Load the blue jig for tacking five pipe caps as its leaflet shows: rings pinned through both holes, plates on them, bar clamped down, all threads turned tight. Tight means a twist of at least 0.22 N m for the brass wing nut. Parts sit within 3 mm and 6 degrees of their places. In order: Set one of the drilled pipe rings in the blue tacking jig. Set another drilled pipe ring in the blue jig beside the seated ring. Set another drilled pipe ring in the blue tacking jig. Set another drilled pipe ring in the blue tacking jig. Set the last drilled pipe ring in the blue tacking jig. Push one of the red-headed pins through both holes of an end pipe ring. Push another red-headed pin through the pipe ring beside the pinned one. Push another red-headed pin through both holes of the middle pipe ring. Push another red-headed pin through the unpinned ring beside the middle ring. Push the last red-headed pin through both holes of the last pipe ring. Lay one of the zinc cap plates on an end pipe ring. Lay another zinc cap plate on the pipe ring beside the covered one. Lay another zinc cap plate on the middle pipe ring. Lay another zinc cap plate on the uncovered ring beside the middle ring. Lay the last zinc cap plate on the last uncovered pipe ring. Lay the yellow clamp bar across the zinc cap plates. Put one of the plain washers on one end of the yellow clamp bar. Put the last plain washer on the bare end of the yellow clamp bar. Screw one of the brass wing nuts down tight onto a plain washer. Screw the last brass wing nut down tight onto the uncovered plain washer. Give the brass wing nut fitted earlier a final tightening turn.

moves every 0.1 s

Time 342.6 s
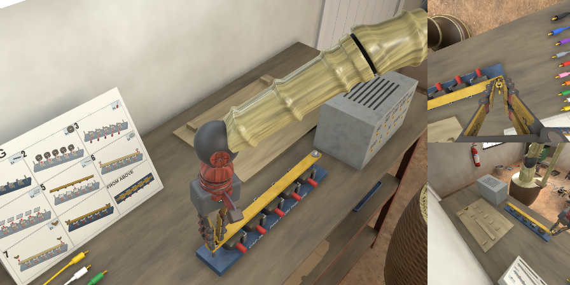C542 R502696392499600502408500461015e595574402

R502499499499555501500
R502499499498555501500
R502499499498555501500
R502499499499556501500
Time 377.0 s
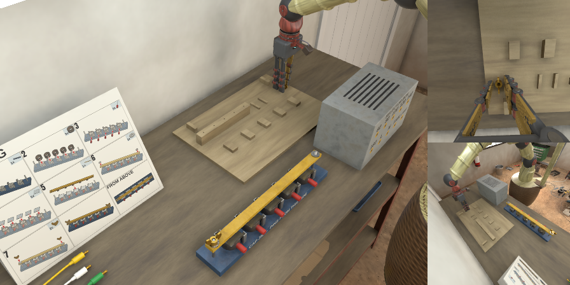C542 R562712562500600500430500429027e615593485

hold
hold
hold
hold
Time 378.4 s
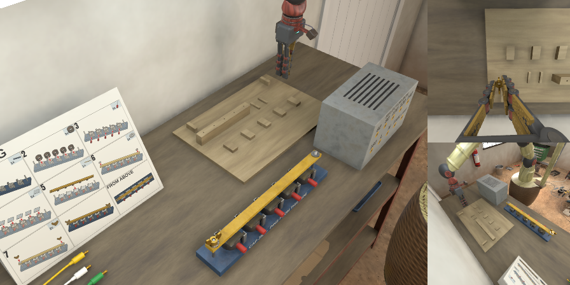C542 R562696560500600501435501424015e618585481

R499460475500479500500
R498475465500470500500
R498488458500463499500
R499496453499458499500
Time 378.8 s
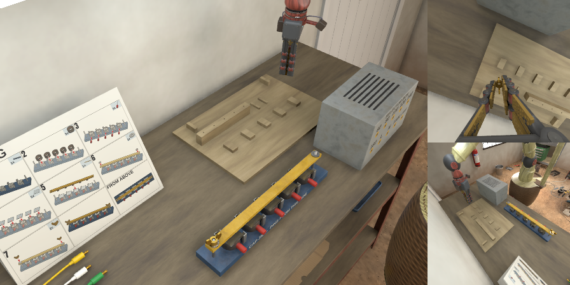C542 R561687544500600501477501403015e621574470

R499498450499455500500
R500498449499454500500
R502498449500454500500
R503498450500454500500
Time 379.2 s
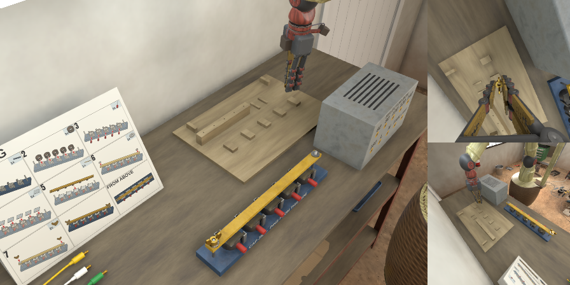C542 R561687522500600501544501410015e624566457

R504498450499454500500
R505499450499454499500
R506499450499454499500
R508498450499454500500
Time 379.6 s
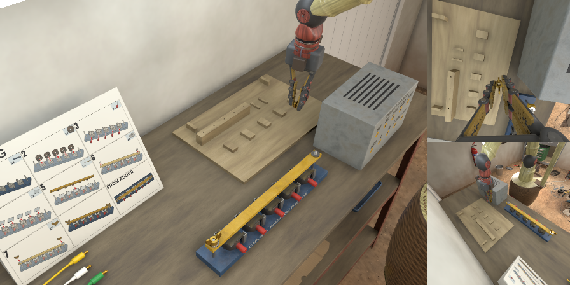C542 R563687501500600500591500458015e629560445

R509498450499455500500
R510498450500455500500
R511499451500454500500
R512498453499456500500
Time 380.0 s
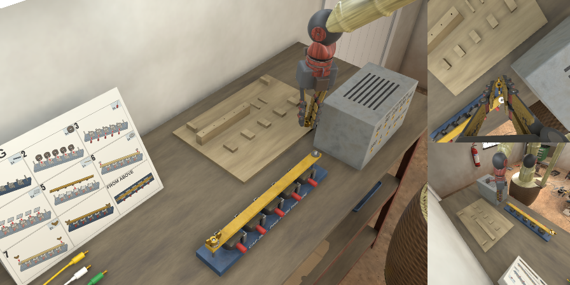C542 R567687482500600501599500516015e636555433

R511499457499459500500
R510501464499466500500
R508504472499474500500
R505507482499483500500
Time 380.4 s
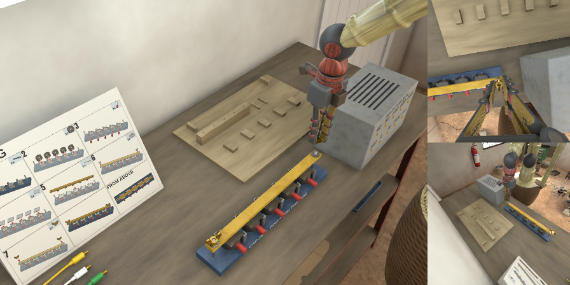C542 R571689465500600500576500565015e642553426

R503510490499490500500
R502506496
R502501499500499500500
hold
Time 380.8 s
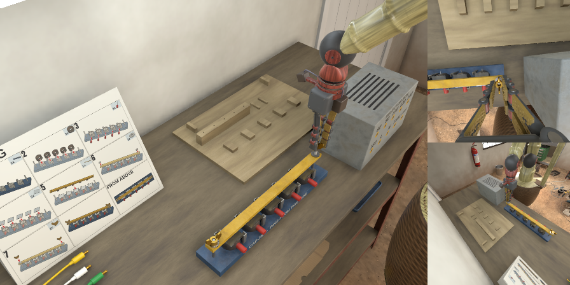C542 R571691464500600500572500570015e641553425

R502498499
hold
R502501499
R502502499
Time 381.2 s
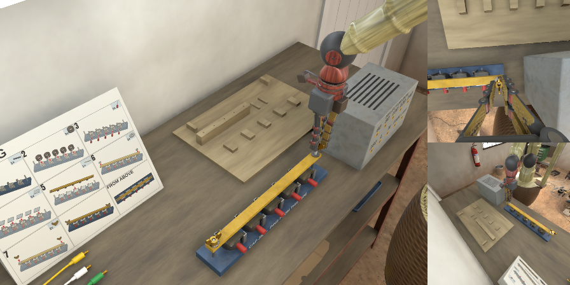C542 R572692463500600500572500570015e641553425

R502503499
R502503499
R502503499
R501503499
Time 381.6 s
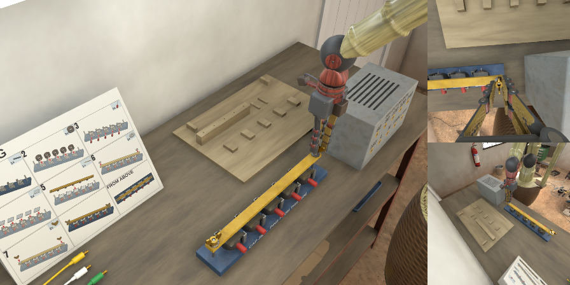C542 R572694463500600500572500570015e640554426

R501503500
R502503500
R502503500
R502502499500500499500
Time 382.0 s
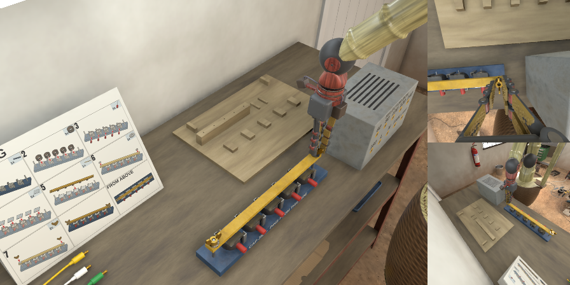C542 R572696463500600500572500570015e639554426

hold
hold
R502501500500523500500
R502501500500546500500
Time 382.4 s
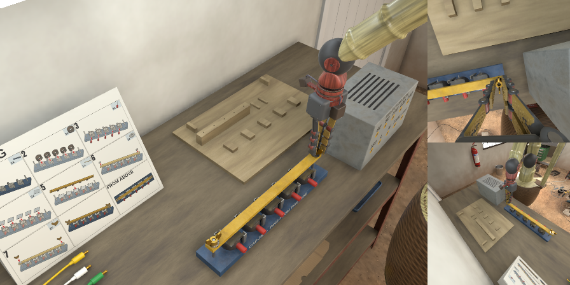C542 R572696463500600500585500552015e639554427

R502501500500555500500
R502501500500556500500
R502501500500556500500
R503501500500556500500
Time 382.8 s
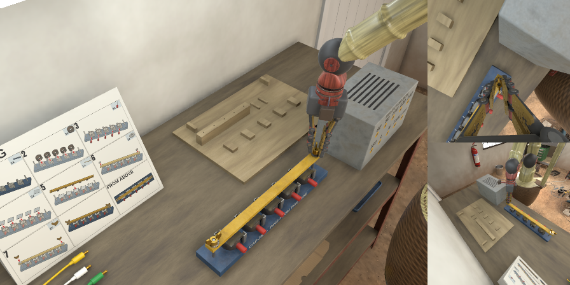C542 R571696463501600500596500474015e639554427

R503501500500556500500
R503501500500557500500
R503501500500557500500
R503501500500556500500
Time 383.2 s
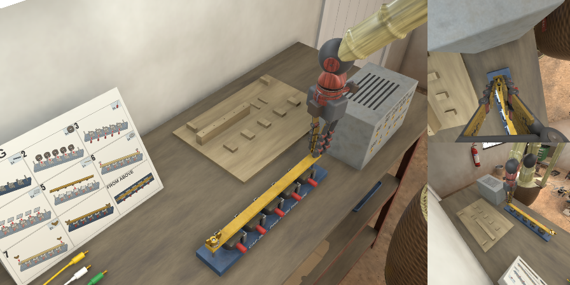C542 R572696463501600500546500411015e639554427

R503501499500556500500
R503501499500556500500
R503501499500556500500
R502501499500556500500
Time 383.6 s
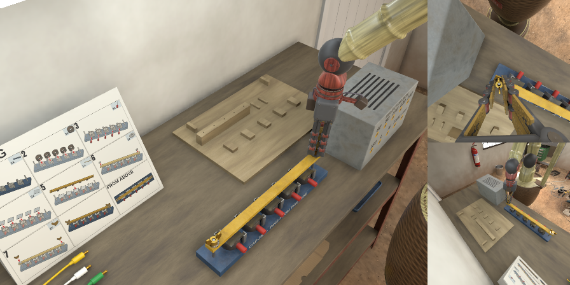C542 R572696463501600500466501406015e639554427

R502501499500556500500
R502501499500556501500
R502501499500557501500
R502501499500557500500
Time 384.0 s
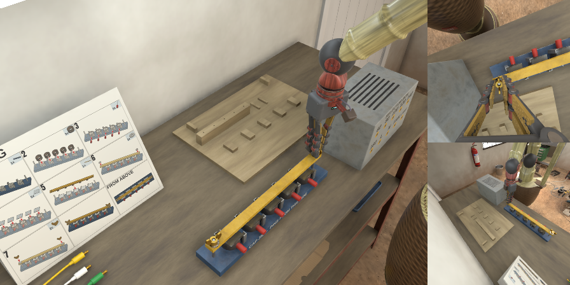C542 R572696463501600500408501461015e639554427

R502501499500556500500
R502501499500556500500
R502501499500556501500
R502501499500556501500
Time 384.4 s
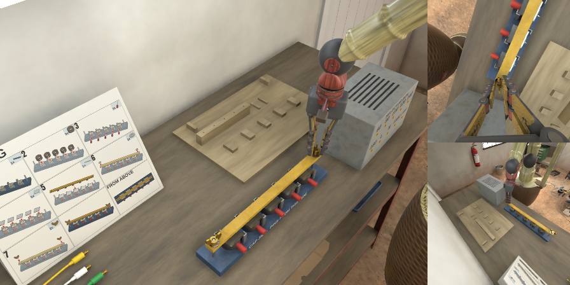C542 R572696463501600500409500541015e639554427

R502501499500556501500
R502501499500556500500
R501501500500556500500
R502501500500557500500
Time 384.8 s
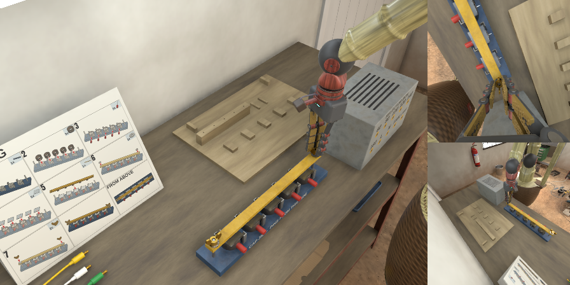C542 R572696463501600500468500595015e638554427

R502501500500557501500
R502501500500552501500
R502501500500533500500
R502501500500513500500
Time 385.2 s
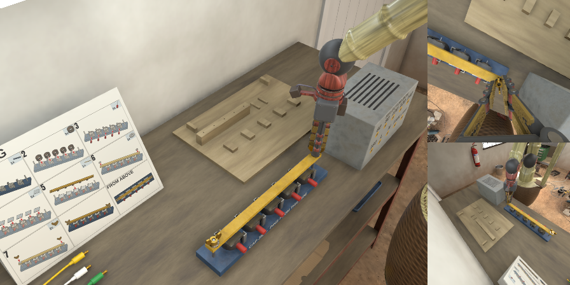C542 R572696463500600500527500596015e639554427

hold
hold
R501498500
hold
hold
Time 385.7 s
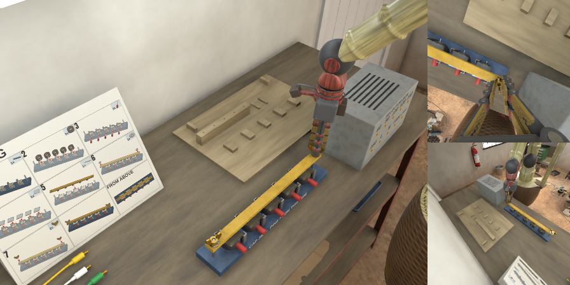C542 R572696463500600500528500596015e639554427

hold
R502498500500500500533
hold
hold
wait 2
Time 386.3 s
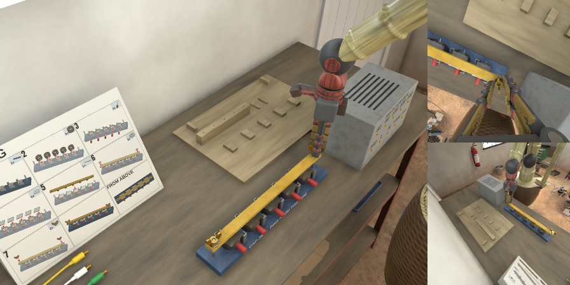C542 R572696463500600500528500596027e639554427

hold
hold
hold
hold
hold
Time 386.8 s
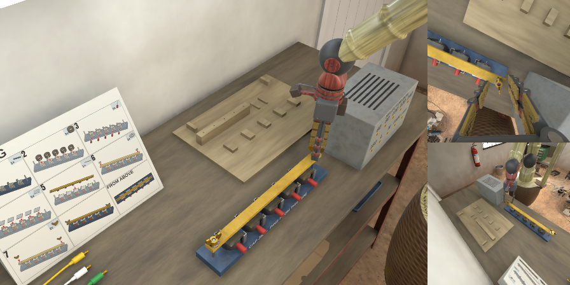C542 R572696463501600500528500596048e639554427

R501499500500491500500
R501500500500470500500
R502500499500452500500
R502499499500445500500
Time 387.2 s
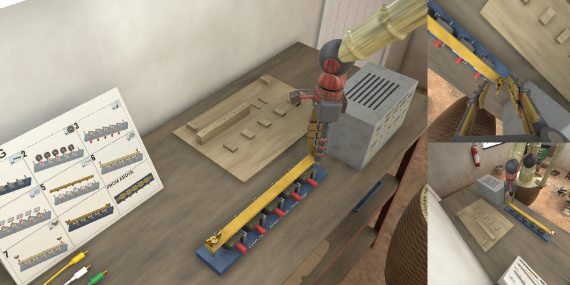C542 R572696463501600500489500599048e638555427

R502498500500444500500
R501497500500444500500
R501497500500444500500
R501497500500444500500
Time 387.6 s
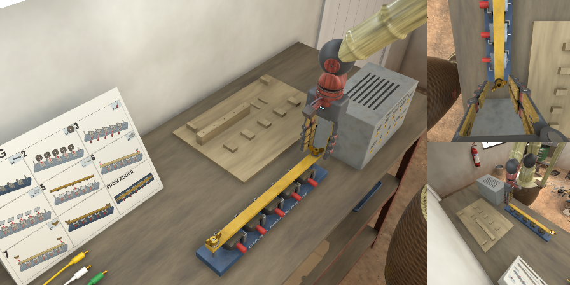C542 R572696463501600500419500559048e639554427

R502498500500444500500
R502498500500443500500
R502498500500443500500
R501498500500444500500
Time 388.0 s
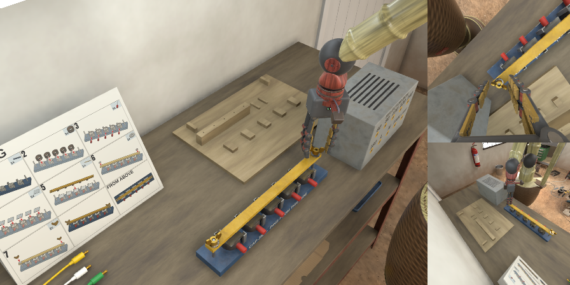C542 R572696463501600500401501489048e639554427

R501498500500444500500
R501498500500444500500
R501498500500444500500
R501499500500444500500
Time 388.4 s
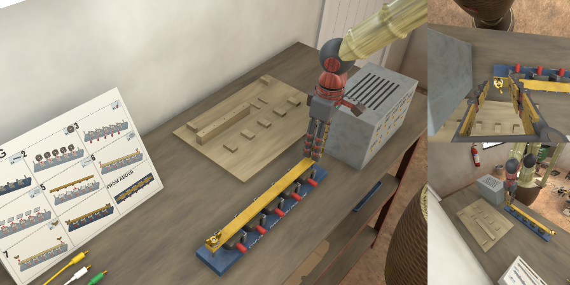C542 R572696463501600500441500419048e639554427

R501499500500444500500
R501498500500444500500
R501498500500443500500
R501498500500443500500
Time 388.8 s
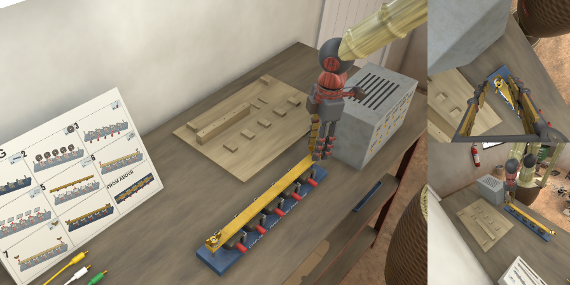C542 R572696463501600500531500405048e639554427

R502499499500444500500
R502499499500444500500
R501499499500444500500
R501498500500444500500
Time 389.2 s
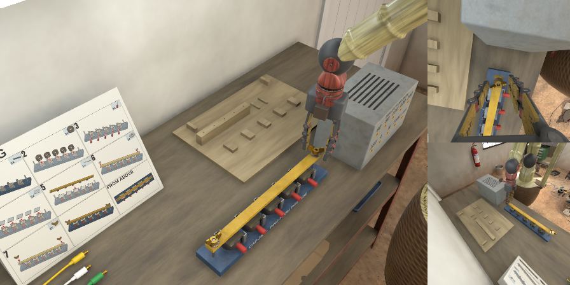C542 R572696463501600500591499460048e638554427

R501498500500444500500
R502498499500444501500
R502499499500443501500
R502498500500443500500
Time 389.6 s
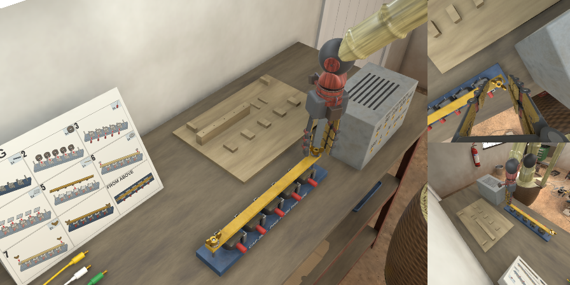C542 R572696463501600500591499541048e639554427

R501498500500453500461
R501498500500474500500
hold
hold
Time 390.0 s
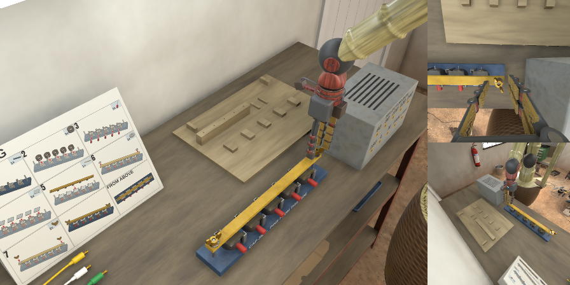C542 R572696463501600500565499576048e639554427

hold
hold
hold
hold
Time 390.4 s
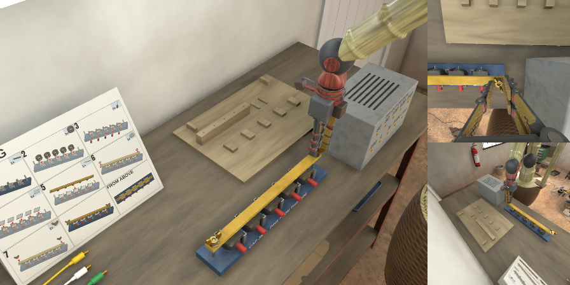C542 R572696463501600500565499576020e639554427

hold
hold
hold
hold
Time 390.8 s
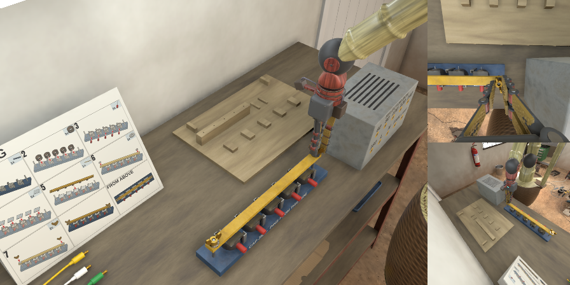C542 R572696463501600500565499576015e639554427

R501498500500509500500
R501498500500530500500
R501498500500548500500
R501498500500555500500
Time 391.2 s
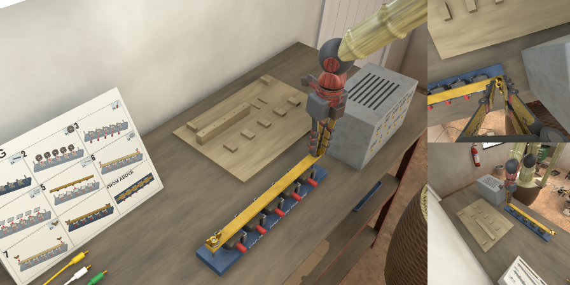C542 R572696463501600500589499545015e638554427

R501499500501556500500
R502499500501557500500
R502499500500557500500
R502499500500556500500
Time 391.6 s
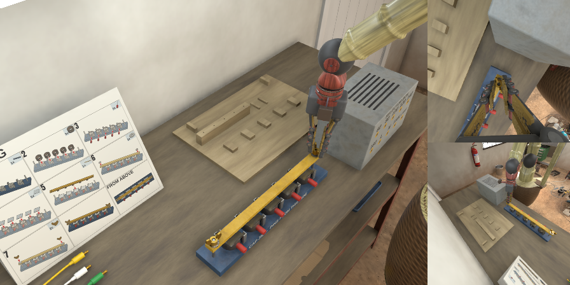C542 R571696463501600500593499464015e638554427

R502499500500556500500
R502499500500557501500
R502499500500557500500
R502499500500556500500
